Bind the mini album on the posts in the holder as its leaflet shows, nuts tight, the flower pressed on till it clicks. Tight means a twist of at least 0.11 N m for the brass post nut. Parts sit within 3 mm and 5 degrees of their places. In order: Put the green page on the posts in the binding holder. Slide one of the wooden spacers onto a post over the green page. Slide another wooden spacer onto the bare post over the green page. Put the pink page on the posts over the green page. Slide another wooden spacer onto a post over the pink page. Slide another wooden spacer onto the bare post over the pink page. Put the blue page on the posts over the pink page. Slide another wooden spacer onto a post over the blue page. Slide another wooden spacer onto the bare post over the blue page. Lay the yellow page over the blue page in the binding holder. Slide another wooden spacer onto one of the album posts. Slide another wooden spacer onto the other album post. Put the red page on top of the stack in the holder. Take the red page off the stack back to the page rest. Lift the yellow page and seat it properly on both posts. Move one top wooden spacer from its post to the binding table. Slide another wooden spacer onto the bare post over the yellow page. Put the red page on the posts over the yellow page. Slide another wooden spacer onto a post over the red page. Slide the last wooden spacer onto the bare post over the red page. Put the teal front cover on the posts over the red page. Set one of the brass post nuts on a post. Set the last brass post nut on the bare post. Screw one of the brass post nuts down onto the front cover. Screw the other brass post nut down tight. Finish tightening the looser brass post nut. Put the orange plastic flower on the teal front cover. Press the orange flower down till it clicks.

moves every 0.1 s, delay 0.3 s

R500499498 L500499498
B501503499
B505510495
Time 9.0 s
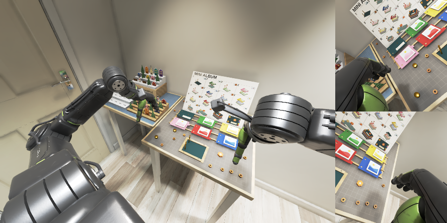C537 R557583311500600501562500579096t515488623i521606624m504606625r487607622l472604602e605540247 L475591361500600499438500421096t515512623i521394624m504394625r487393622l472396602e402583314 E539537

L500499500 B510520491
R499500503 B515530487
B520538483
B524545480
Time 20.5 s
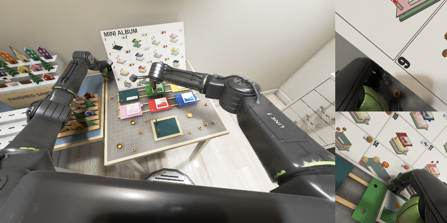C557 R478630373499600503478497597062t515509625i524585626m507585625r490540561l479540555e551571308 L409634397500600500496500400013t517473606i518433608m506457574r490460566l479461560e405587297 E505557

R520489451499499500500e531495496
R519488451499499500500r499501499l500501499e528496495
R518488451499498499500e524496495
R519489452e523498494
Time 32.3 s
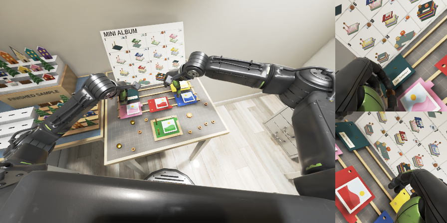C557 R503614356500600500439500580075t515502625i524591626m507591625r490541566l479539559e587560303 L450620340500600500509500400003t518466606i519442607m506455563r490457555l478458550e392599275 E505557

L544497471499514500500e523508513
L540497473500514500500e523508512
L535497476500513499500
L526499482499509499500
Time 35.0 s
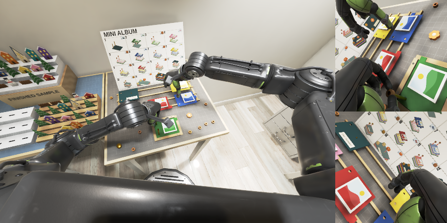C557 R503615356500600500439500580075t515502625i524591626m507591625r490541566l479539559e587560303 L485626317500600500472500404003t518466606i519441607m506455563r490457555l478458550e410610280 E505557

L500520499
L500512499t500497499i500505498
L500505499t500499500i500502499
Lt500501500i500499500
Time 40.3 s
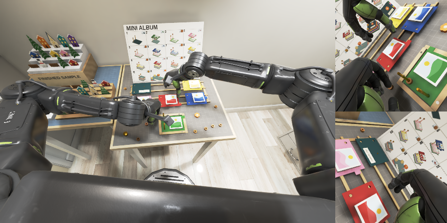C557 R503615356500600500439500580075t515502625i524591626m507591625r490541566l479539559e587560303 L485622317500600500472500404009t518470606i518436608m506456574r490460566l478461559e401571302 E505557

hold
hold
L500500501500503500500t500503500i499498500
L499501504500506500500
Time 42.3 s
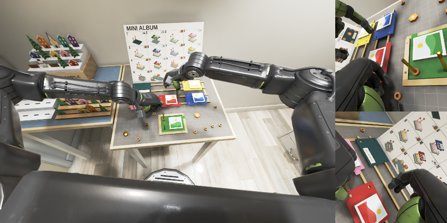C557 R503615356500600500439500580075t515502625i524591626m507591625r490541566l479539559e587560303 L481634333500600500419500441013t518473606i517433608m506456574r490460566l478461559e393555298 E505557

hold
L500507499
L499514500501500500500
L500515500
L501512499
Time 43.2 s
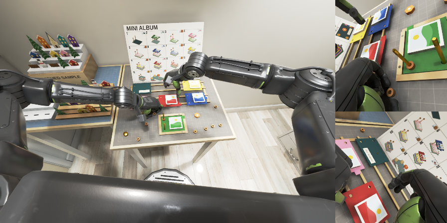C557 R503615356500600500439500580075t515502625i524591626m507591625r490541566l479539559e587560303 L480641333500600500419500441013t518473606i517434607m506456574r490460566l478461559e394560299 E505557

hold
Li501504500
Lt500498500i500504501
Li500504501
Lt500498500i500504500
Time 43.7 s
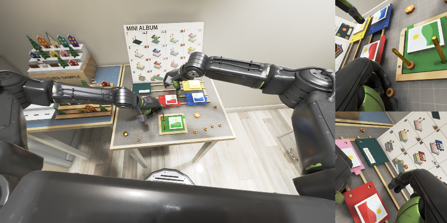C557 R503615356500600500439500580075t515502625i524591626m507591625r490541566l479539559e587560303 L480641333500600501419500441008t518470606i518437607m506456574r490460566l478461559e394561299 E505557

Lt500497500i500505500
Lt500500499i500501500
Lt500498498i500502498m500500498r500500499l500500499
Lt501495497i501504497m500500497r500500497l501500497
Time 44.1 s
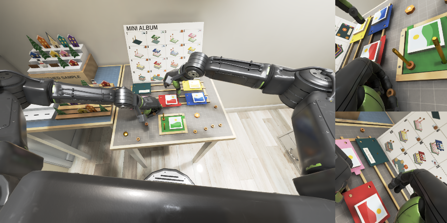C557 R503615356500600500439500580075t515502625i524591626m507591625r490541566l479539559e587560303 L480641333500600501419500441004t518468606i518441608m506456574r490460566l478461559e394561299 E505557

L500499499i501505498m500500497
L500495499t501495498i501506498m500500497r500500497l501499497
L501489499500499500500t500495498m500500497r500500497e499490501
L503482499500497500500m500500497l500500498
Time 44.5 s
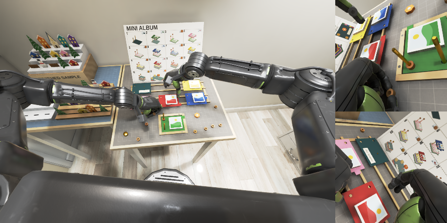C557 R503615356500600500439500580075t515502625i524591626m507591625r490541566l479539559e587560303 L480641333500600501419500441003t518467605i518441607m506456572r490460565l479461558e394561299 E505557

L505479499500495500500m500500497r500500497l500500498
L507480500500490500500
L509481499500484500500m500500497r500499497l500499498
L512482493500481500500
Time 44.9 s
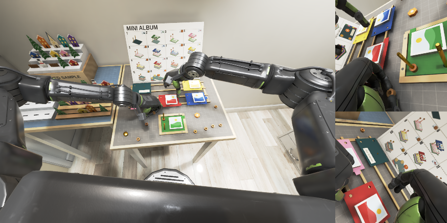C557 R503615356500600500439500580075t515502625i524591626m507591625r490541566l479539559e587560303 L481637333500600500420500439002t518466606i518442607m506456569r490460561l479460555e394558299 E505557

L514482486500481500500m500500497l500499498
L515482476500482500500m500499498r500499499
L515482468500482500500e521503514
L514484465500481500500e527503517
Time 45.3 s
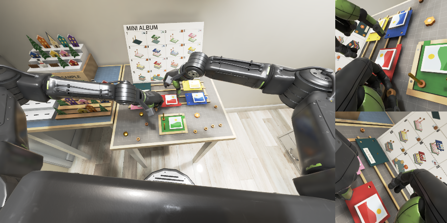C557 R503615356500600500439500580075t515502625i524591626m507591625r490541566l479539559e587560303 L484628332500600500435500424002t518466606i518442607m506456565r490459558l479459552e395558300 E505557

L513486466500482500500r499499499e532504518
L509492473500489500500e525504513
L506498482500495501500
L503500490
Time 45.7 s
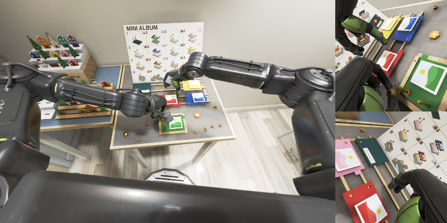C557 R503615356500600500439500580075t515502625i524591626m507591625r490541566l479539559e587560303 L490622322501600500456501410003t518466606i518442607m506455563r490458557l478459551e404560306 E505557

hold
hold
hold
L502504498
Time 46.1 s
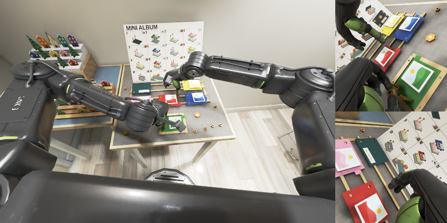C557 R503614356500600500439500580075t515502625i524591626m507591625r490541566l479539559e587560303 L493619312500600501470501405003t518466606i518442607m506455563r490458556l478458551e412561310 E505557

L503508496
L502509496
L501507498
L500506499
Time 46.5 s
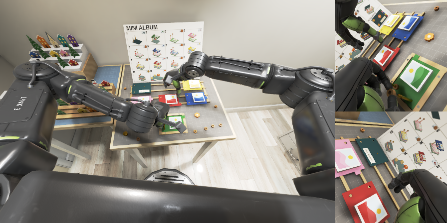C557 R503614356500600500439500580075t515502625i524591626m507591625r490541566l479539559e587560303 L493620312500600501470501405003t518466606i518442607m506455563r490458556l478458551e413562310 E505557

R501499500 L500505499
R508499504 L500504499
R517499509 L500505499
R530499516 L500511499
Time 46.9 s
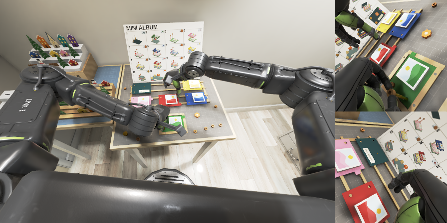C557 R503614356500600500439500580075t515502625i524591626m507591625r490541566l479539559e587560303 L494624311500600501470501405003t518466606i518442607m506455563r490458556l478458551e414565310 E505557

R539499520 L500518498
R534499518 L500523499e501513497
R522499511 L500526498e500512498
R510498505 L500519498
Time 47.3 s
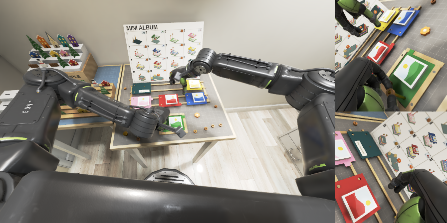C557 R513614362500600500439500580075t515502625i524591626m507591625r490541566l479539559e591560301 L494628311500600501470501405002t518466605i518442607m506455563r490458556l478458551e414567310 E505557

L500511498t501497499i501505498
L499505499t500499500i500502500
Lt500501500i500499500
Lt500504500i500497500
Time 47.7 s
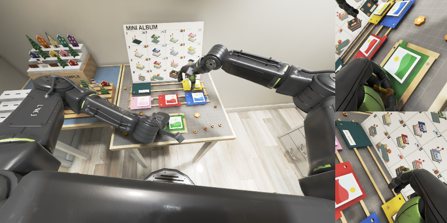C557 R521614366500600500439500580075t515502625i524591626m507591625r490541566l479539559e595560299 L494637311500600501470501405002t517466605i518442607m506455563r490458556l478458551e414572309 E505557

Lt500504501i500497499
L500499499t500503500
hold
Lt500500499
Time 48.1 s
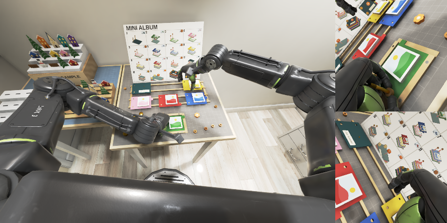C557 R521614366500600500439500580075t515502625i524591626m507591625r490541566l479539559e595560299 L494638311500600500470500405005t518467606i518439608m506455563r490458556l478458551e414573309 E505557

L500498499
L500491499
R500499499 L500483499
L500472500
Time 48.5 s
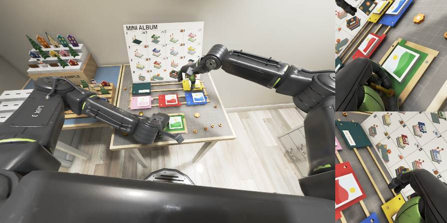C557 R521614366500600500439500580075t515502625i524591626m507591625r490541566l479539559e595560299 L494638311500600500470501405009t518470605i518438607m506455563r490458556l478458551e414573309 E505557

L500463502500501500500e498476504
L501462511500503500500i500499500m500501505r500500503l500501501e494470503
L502466522500505500500t500500501m500502507r500501504l501502505
L502471533500507500500m500501507r500502507l500501504
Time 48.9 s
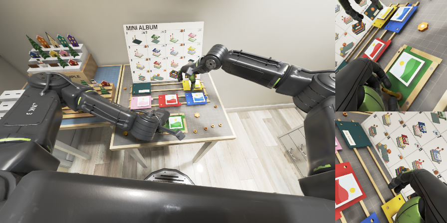C557 R521614366500600500439500580075t515502625i524591626m507591625r490541566l479539559e595560299 L494631311500600501470501405009t518470605i518438607m506455563r490458556l478458551e413570309 E505557

L502474540500508500500m500500506l500501503
L501474543500509500500r500501505l500500502
Re500500500 L502474543500509500500r500500502e493480497
L502474543500509500500m500500501r500500502l501500502e499482499
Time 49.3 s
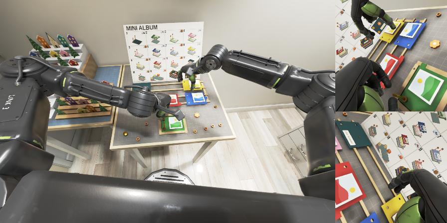C557 R521615366500600500439500580075t515502625i524591626m507591625r490541566l479539559e595560299 L494617320500600501463501407008t518470606i518437607m506457570r490459561l478460555e409558309 E505557

L502474542500509500500e501485500
L502475542500509499500l500500502e503488501
L503476542501510499500
L503474542501509500500l500500501
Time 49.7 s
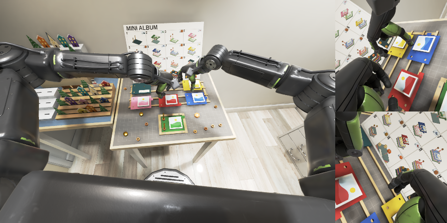C557 R521615366500600500439500580075t515502625i524591626m507591625r490541566l479539559e595560299 L495605342500600500449499414008t518470606i518436607m506457574r490460566l478460558e407550308 E505557

L501477538500508500500
L501483528501507500500
L501489517501504500500
L500494507
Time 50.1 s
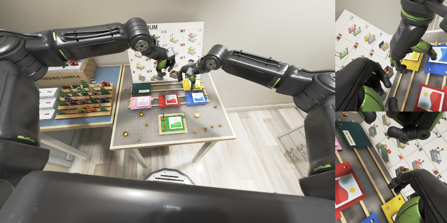C557 R521614366500600500439500580075t515502625i524591626m507591625r490541566l479539559e595560299 L496595359500600499439500421008t518470606i518436607m506457574r490460566l478460559e410545309 E505557

L500497501
hold
hold
hold
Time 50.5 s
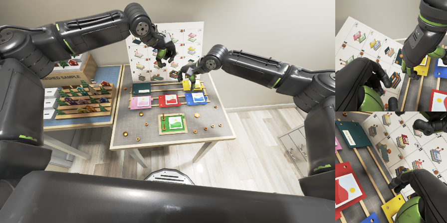C557 R521615366500600500439500580075t515502625i524591626m507591625r490541566l479539559e595560299 L496590368500600499433500425008t518470606i518436607m506457574r490460566l478461559e414544311 E505557

hold
hold
R499499499
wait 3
R491500497500502500500t500501500m500499500 L500499505500503500500
R481501494500505500500t500506500i500498500m500497500r500500499l500501499 L499499513500506500500
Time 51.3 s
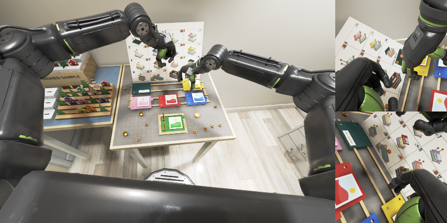C557 R521615366500600500439500580075t515502625i524591626m507591625r490541566l479539559e595560299 L497590368500600500434500425008t518470606i518436607m506457574r490460566l478461559e414544311 E505557

R467503491501508500500t500501500i500501500m500499500r500499500l500501500 L499499524501510500500
R455505489501511500500t500505500i500497500m500497500r500500499 L498499531501513501500
R448505487501513500500t500501500i500499500m500499500r500500501e461502517 L499499526500511500500
R448505486501513500500t500505500i500497500m500497500r500500499l501500499 L499499517500507500500
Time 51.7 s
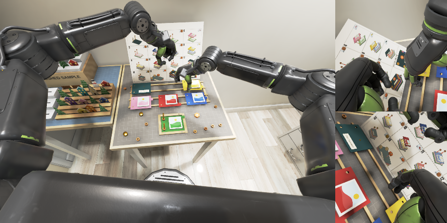C557 R517615365500600500442500582072t515504625i524591626m507590625r490541566l479539559e592560300 L496590371500600499430500428008t518470606i518436607m506457574r490460566l478461559e415545312 E505557

R448504486501513500500t500499500i500499500m499500500r500500501l500499501 L499499507501504500500
R448504486501513500500
R447504485501513500500m500501500l500500501
R449505486501513500500
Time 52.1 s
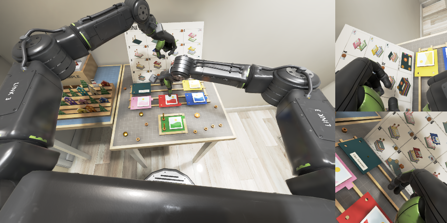C557 R493618359500600501460499592065t515508625i524588626m507587625r490540565l479539559e577561306 L496590383500600499419500441008t518470606i518436607m506457574r490460566l478461559e424548314 E505557

R454506488501513501500e446516497
R461508489501512501500
R474511492501507500500
R488513495
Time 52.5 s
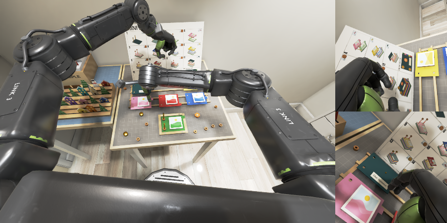C557 R470621353500600502480498598067t515506625i524588626m506588625r490540566l479539560e553566309 L496590383500600500419500441008t518470606i518436607m506457574r490460566l478461559e424549315 E505557

R497508498
R500502499
L501498499
hold
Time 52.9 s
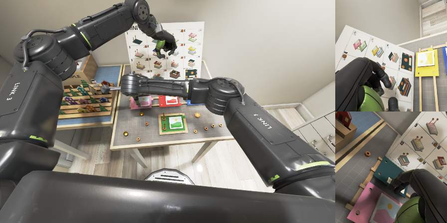C557 R461626351500600502489498599068t515506625i524588626m506588625r490540566l479539560e539571306 L496590383500600500419500441008t518470606i518436607m506457574r490460566l478461559e425549315 E505557

hold
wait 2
R502498499
hold
hold
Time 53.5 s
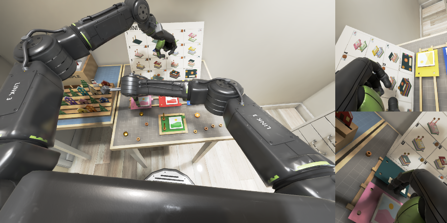C557 R460626350500600503488497599068t515506625i524588626m506588625r490540566l479539560e538571306 L496589383500600500419500441008t518470606i518436607m506457574r490460566l478461559e425549315 E505557

hold
R501506499
R501512499500501501500e499512496 L502498498500500501500
R501514499e499516495
R501512499e499514495 L501499499
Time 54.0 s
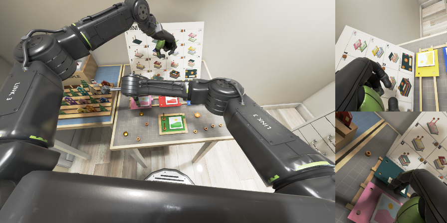C557 R460626350500600503488497599068t515506625i524588626m506588625r490540566l479539560e538571306 L496589383500600500419500441008t518470606i518436607m506457574r490460566l478461559e424549315 E505557

R501506498
R501501499501500500500t500499500
R501501499
Rt500504500i500496500m500495501
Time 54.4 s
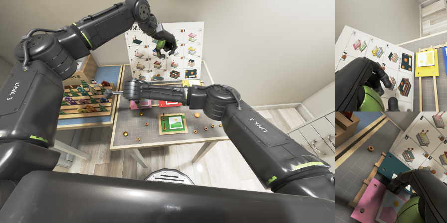C557 R460632351499600502489498599068t515506625i524588626m506588625r490540566l479539560e538577304 L496590383499600500419499441008t518470606i518436607m506457574r490460566l478461559e425548315 E505557

Rm500495500
Ri500496500
Rt500504500i500501500
Rt500503500i500499500m500498500r500500499l500500499
R501500498t500508500i500497500m500496500r500500497l500500498
Rt501512500i500494500m500494500l501500497
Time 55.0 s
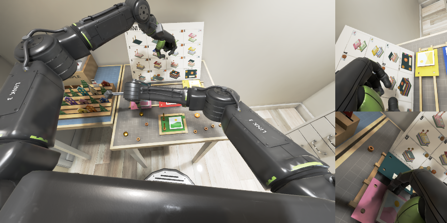C557 R460633351499600503489497599065t515507625i524587626m506586625r490540566l479539560e538578304 L496590383499600500419500441008t518470606i518436607m506457574r490460566l478461559e425549315 E505557

R501496498r500500497
R502491498t501511499i499494500m500493499r500500497l501501497
R506484498t500512499r500500497
R514481497r500500497l500500498
R529481494r500500497l500500498
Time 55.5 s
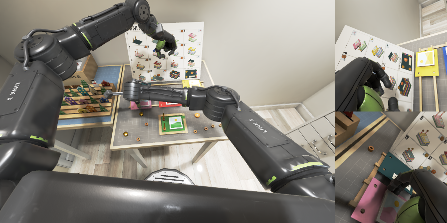C557 R461632350499600503489497599062t515509625i524585626m506585626r490540563l479539557e538577304 L496590383499600500419500441008t518470606i518436607m506457574r490460566l478461559e425549315 E505557

R541484490
R546485485t501512499r500501497l500501498e547494503
R545486480
R542488474
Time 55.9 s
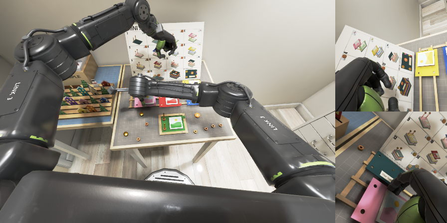C557 R470624349499600503489497599062t515508625i523585626m506585625r490540559l479540554e546575306 L496590383500600500419500441008t518470606i518436607m506457574r490460566l478461559e425548315 E505557

R540488470r499501499l500501499
R537489466e537496492
R535491464e534495491
R534492464498500499500r500502499
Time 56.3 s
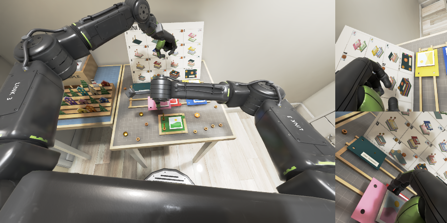C557 R488619340499600504489496599062t515508624i523585626m506585625r490541557l479541552e566573306 L496589383499600500419500441008t518470606i518436607m506457574r490460566l478461559e424548315 E505557

R531494466
R521501475
R511507486
R504506494
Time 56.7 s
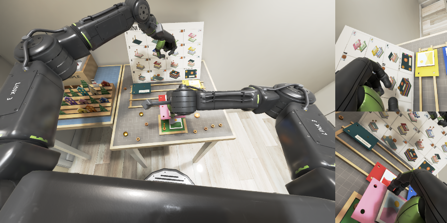C557 R504615325499600503489497599062t515508624i523585626m506585625r490543556l478542551e582572303 L496590383499600500419500441008t518470606i518436607m506457574r490460566l478461559e424549315 E505557

hold
hold
R500499499
R499499499
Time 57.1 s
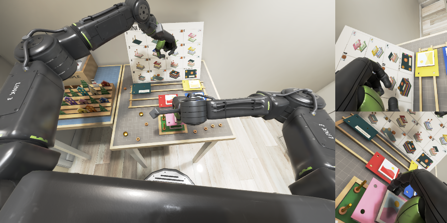C557 R508617320499600503489497599062t515508624i523585626m506585625r490543556l478542551e588574300 L496590383499600500419500441008t518470606i518436607m506457574r490460566l478461559e424549315 E505557

R495498499
R490498499500501500500 L500498499500501499500
R489499499
R490500498
R493501498
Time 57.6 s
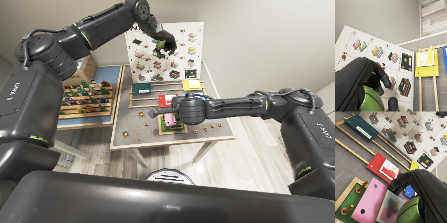C557 R507617320500600502489498599062t515508624i523585626m506585625r490543556l478542551e587574300 L496590383499600500419500441008t518470606i518436607m506457574r490460566l478461559e424549315 E505557

R497501499501500500500
hold
hold
hold
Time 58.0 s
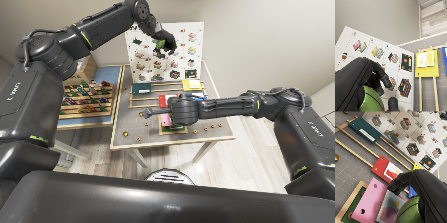C557 R503618320500600502490498599062t515508624i523585626m506585625r490543556l478542551e582575302 L496589383500600500419500442008t518470606i518436607m506457574r490460566l478461559e425549315 E505557

R500500499499500500500
R499500499 L500499498500499500500
R499501499
R500501498
R500501498
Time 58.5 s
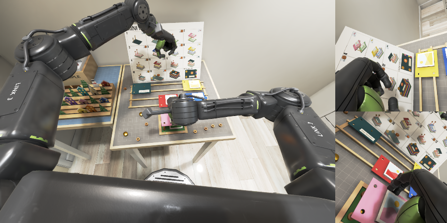C557 R503618320500600502490498599062t515508624i523585626m506585625r490543556l478542551e582575302 L496589383500600500419500442008t518470606i518436607m506457574r490460566l478461559e424549315 E505557

R501501499
R500501499
R500500499
hold
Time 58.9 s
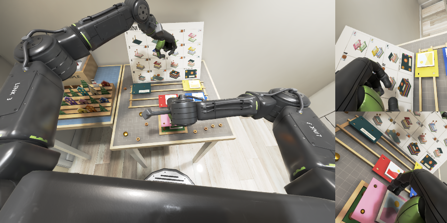C557 R503619320500600502490498599062t515508624i523585626m506585625r490543556l478542551e582576302 L496590383500600500419500441008t518470606i518436607m506457574r490460566l478461559e424549315 E505557

hold
R501506499e500499500 L496503495
R501515499 L490509489e485502496
R501521499 L481517482
R500523499 L474522476
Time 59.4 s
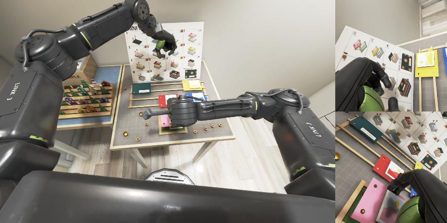C557 R503619320500600502490498599062t515508624i523585626m506585625r490543556l478542551e582576302 L496589383500600500419500441008t518470606i518436607m506457574r490460566l478461559e424549315 E505557

R500518499 L471525473500501500500
R500510499t501509500i500496500m499496500 L473524474
R501504499t500503500i500499500m500499500 L480519480500500501500
Rt500499500i500501500m500501500 L488512487
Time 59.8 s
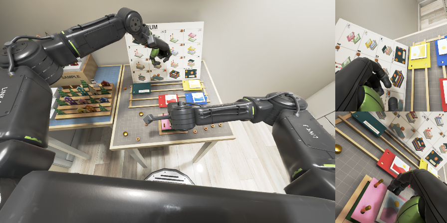C557 R503628320500600502490498599062t515508624i523585626m506585625r490543556l478542551e582579300 L488597376500600500419500441008t518470606i518436607m506457574r490460566l478461559e413551311 E505557

Rt500497500i500503500m500503500 L495504493
R501498499t500494500i500505500m500505500
R500492499i500505500m500505500r500498504l501498502
R500483499r500499503l501498503 L501499499
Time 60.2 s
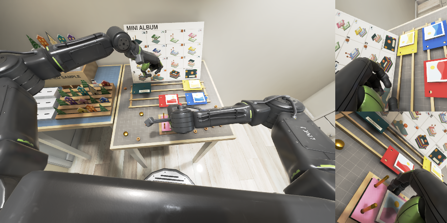C557 R503631320500600502490498599063t515508624i523585626m506585625r490543556l478542551e583581300 L480605368500600501419500442008t518470606i518436607m506457574r490460566l478461559e402555305 E505557

R501471499r500498507l500498506
R501462501r500500504e498480507
R500459509500496499500r500500504e502473508
R500459518500492499500r500500502l501500502e507470506
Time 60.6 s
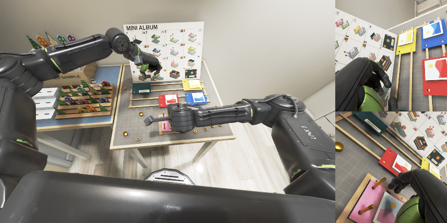C557 R503627320500600502490498599074t515502624i523591626m506591625r490542559l479540553e582580300 L479606367499600500419500442008t518470606i518436607m506457574r490460566l478461559e401555304 E505557

R501458524500490500500r500500502
R502457525499489500500l501500502
R502457525499488500500r500499501l500500501
R501457526500488500500r500499501
